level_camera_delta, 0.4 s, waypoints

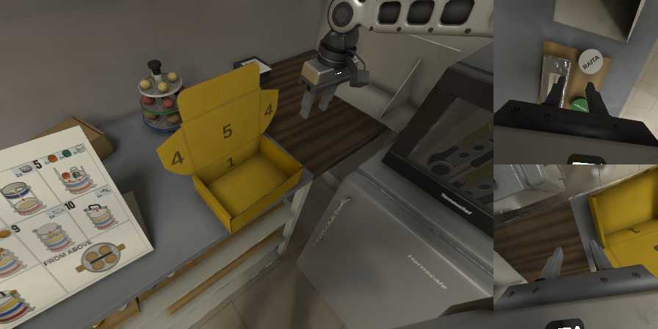R 164 325 450, -6 100 7, -86 -2 -52, 50. L -719 410 -14, 11 99 6, 56 -1 -83, 40. Base. Head -10 50. Camera 518, 0 77 64, 100 0 0

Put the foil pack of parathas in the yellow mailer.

L449524519481499529552 B500500500
